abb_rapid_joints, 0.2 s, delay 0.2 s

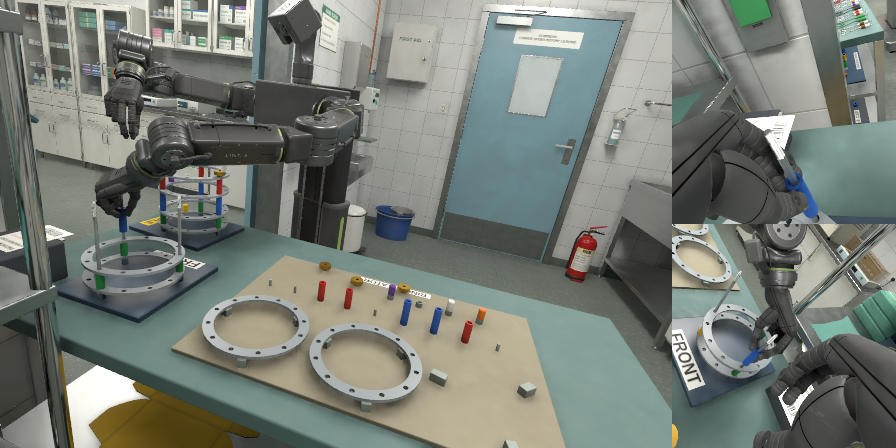R joints 95 24 -79 84 86 -67 11, 581 6 260, 0 0 -100, 64 77 0, 30, tips 13 18 105, 19 60 106, 6 61 105, -9 34 55, -18 33 50. L joints 82 31 -82 51 118 -57 -24, 668 144 130, -18 -32 -93, -77 64 -6, 6, tips 13 -30 105, 20 -50 106, 5 -46 105, -8 -36 47, -19 -35 43. Torso joints 736. Base. Camera 968 892 400, -76 -57 -33, -63 77 13
T_ROB_R: MoveAbsJ [95.1,24.1,-78.7,83.9,86.5,-67.0,10.9], vmax, fine, tool0;
T_ROB_R: g_MoveTo 29.9;
T_ROB_R: Set_thumb [12.8,18.0,104.8];
T_ROB_R: Set_index [19.4,60.0,105.8];
T_ROB_R: Set_middle [5.7,60.9,105.3];
T_ROB_R: Set_ring [-8.5,34.1,55.0];
T_ROB_R: Set_little [-17.7,32.7,49.8];
T_ROB_L: MoveAbsJ [81.7,30.7,-82.3,51.1,117.7,-57.3,-24.3], vmax, fine, tool0;
T_ROB_L: g_MoveTo 6.0;
T_ROB_L: Set_thumb [13.5,-29.7,104.5];
T_ROB_L: Set_index [19.8,-50.2,105.8];
T_ROB_L: Set_middle [5.3,-46.4,105.2];
T_ROB_L: Set_ring [-8.4,-36.4,47.4];
T_ROB_L: Set_little [-18.6,-35.1,43.4];
Set_torso [736.3];
Set_base [0.0,0.0,0.0];

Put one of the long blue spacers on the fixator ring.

T_ROB_R: Set_thumb [13.0,17.9,104.7];
T_ROB_R: Set_index [19.4,60.8,105.1];
T_ROB_R: Set_middle [5.6,60.6,106.0];
T_ROB_R: Set_ring [-8.6,34.1,54.6];
T_ROB_R: Set_little [-17.4,32.7,49.6];
T_ROB_L: MoveAbsJ [80.0,30.3,-81.9,50.5,117.4,-56.4,-25.5], vmax, fine, tool0;
T_ROB_L: g_MoveTo 0.0;
T_ROB_L: Set_thumb [14.1,-32.9,103.4];
T_ROB_L: Set_index [19.2,-44.1,103.6];
T_ROB_L: Set_middle [5.3,-47.4,105.2];
T_ROB_L: Set_ring [-8.4,-35.1,50.6];
T_ROB_L: Set_little [-17.5,-33.8,45.6];
Set_base [-0.1,0.1,0.0];
